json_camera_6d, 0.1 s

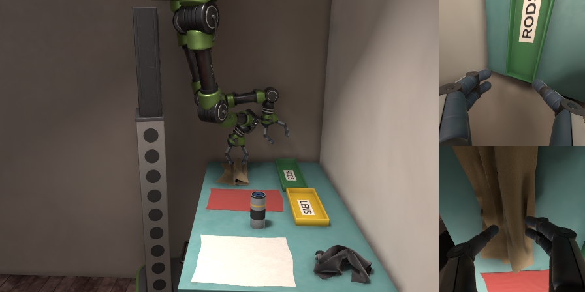R 91 81 1924, 4 96 28, 100 -3 -4, 43, tips 0 -31 146, 12 29 147, -12 29 147. L 318 -45 1984, 50 83 23, -86 47 19, 69, tips 0 44 145, 12 -42 146, -12 -43 146. Base. Camera 1491, -1 -96 -28
{"right": {"position": [0.091, 0.081, 1.924], "rotation": [0.033, -0.283, 0.958, 0.998, -0.034, -0.044], "gripper": 0.043, "thumb": [0.000, -0.031, 0.146], "index": [0.012, 0.029, 0.147], "middle": [-0.012, 0.029, 0.147]}, "left": {"position": [0.318, -0.045, 1.984], "rotation": [-0.051, 0.290, -0.956, -0.863, 0.469, 0.188], "gripper": 0.069, "thumb": [0.000, 0.044, 0.145], "index": [0.012, -0.042, 0.146], "middle": [-0.012, -0.043, 0.146]}, "base": [0.000, 0.000, 0.000]}

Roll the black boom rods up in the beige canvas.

{"right": {"position": [0.087, 0.074, 1.908], "rotation": [0.033, -0.280, 0.959, 0.996, -0.066, -0.054], "gripper": 0.044, "thumb": [0.000, -0.031, 0.146], "index": [0.012, 0.030, 0.147], "middle": [-0.012, 0.030, 0.147]}, "left": {"position": [0.317, -0.045, 1.984], "rotation": [-0.051, 0.291, -0.955, -0.863, 0.469, 0.188], "gripper": 0.069, "thumb": [0.000, 0.044, 0.145], "index": [0.012, -0.043, 0.146], "middle": [-0.012, -0.043, 0.146]}, "base": [0.000, 0.000, 0.000]}
